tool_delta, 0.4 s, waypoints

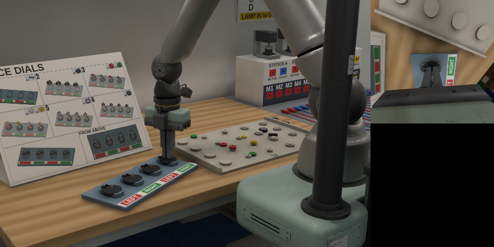R -47 465 1252, 0 100 0, 88 0 -48, 4. Base. Camera 507, 0 29 96, 100 0 0

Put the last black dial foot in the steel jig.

R500500501500500500515 B500500499
